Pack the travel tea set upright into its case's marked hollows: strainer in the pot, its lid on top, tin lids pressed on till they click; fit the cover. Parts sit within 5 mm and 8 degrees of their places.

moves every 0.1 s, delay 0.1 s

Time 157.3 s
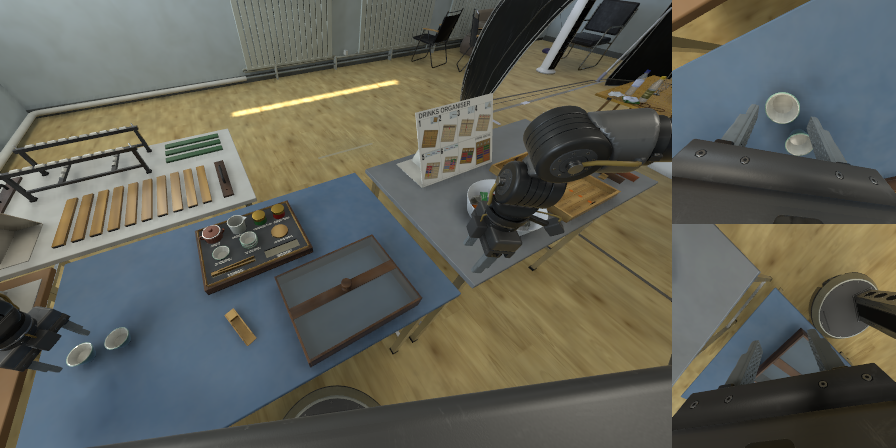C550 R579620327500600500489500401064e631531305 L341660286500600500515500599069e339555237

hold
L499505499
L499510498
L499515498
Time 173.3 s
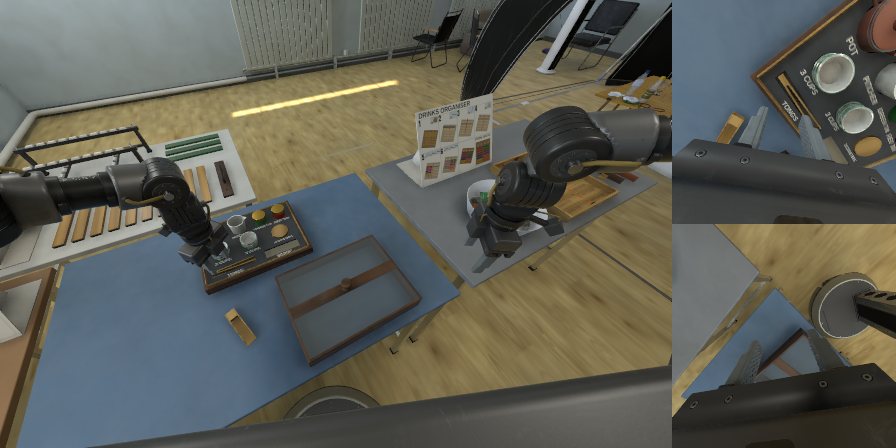C550 R579621327500600500489500401064e631531305 L418651334500600500542500591044e375556302

L526508447499517499500
L526510448499517499500e504509502
L524514451499515500500
L521516456499514500500
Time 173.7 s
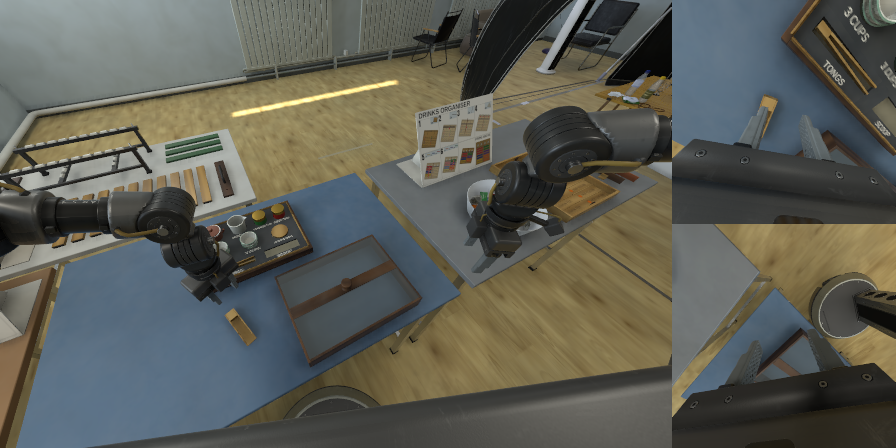C550 R579620327500600500489500401064e631531305 L429654314500600500561500579044e375560302

L516519467499511500500
L511521478500507500500
L505519489500503500500
L502514496
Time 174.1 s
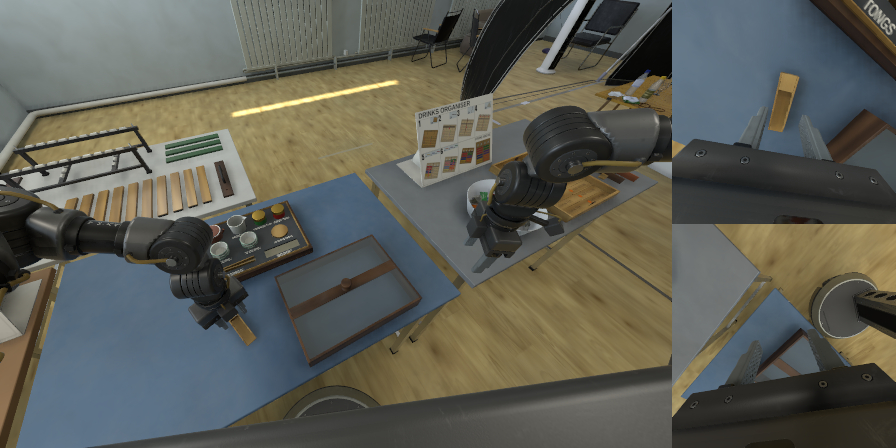C550 R579620327500600500489500401064e631531305 L433662304500600500569500572044e379567303

L500508500
L500503500
hold
hold
L500505499
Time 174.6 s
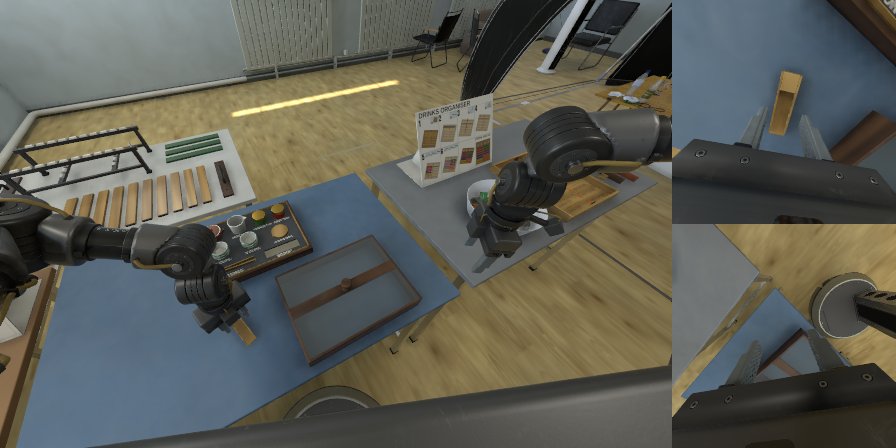C550 R579621327500600500489500401064e631531305 L433664304500600500569500572044e379569303

L500510499
L500515499500501500500
L499515499
L500513499
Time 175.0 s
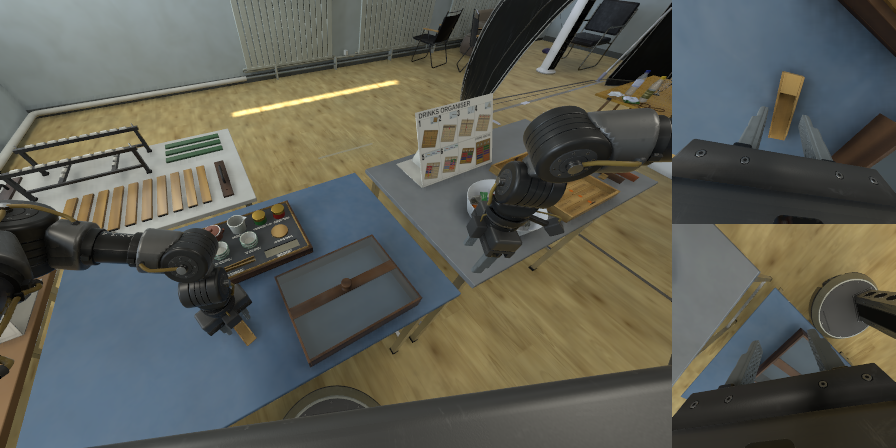C550 R579621327500600500489500401064e631531305 L433669304500600500570501572044e379573302

L500509500
hold
L500501500
hold
